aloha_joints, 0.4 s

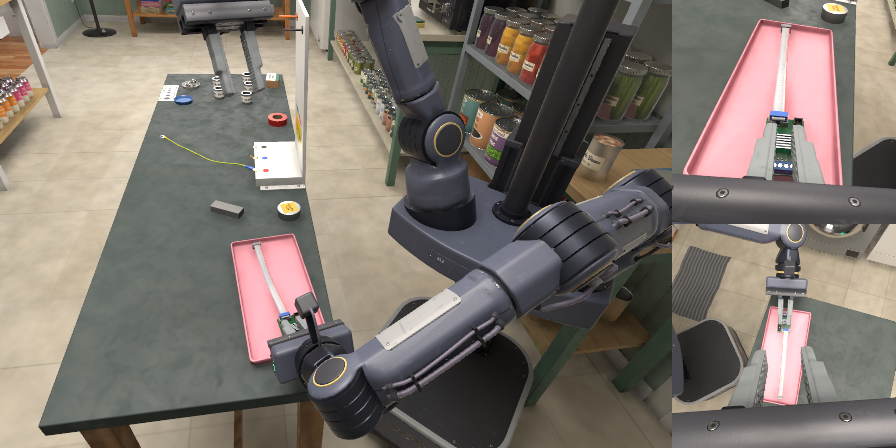R joints 30 14 22 57 7 99 104, 474 -327 371, 22 50 -84, 92 -39 1, 31. L joints -21 84 -4 36 43 83 69, 529 -193 25, -47 -72 -51, -84 54 1, 13. Torso joints 452. Camera 854 73 584, -66 -41 -63, -57 82 7
[-0.364, 1.463, -0.070, 0.633, 0.757, 1.453, 1.200, 0.12, 0.515, 0.249, 0.390, 0.989, 0.116, 1.723, 1.815, 0.28, 0.452]

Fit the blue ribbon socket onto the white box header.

[-0.363, 1.464, -0.070, 0.630, 0.756, 1.455, 1.202, 0.24, 0.515, 0.249, 0.390, 0.990, 0.116, 1.722, 1.815, 0.28, 0.452]
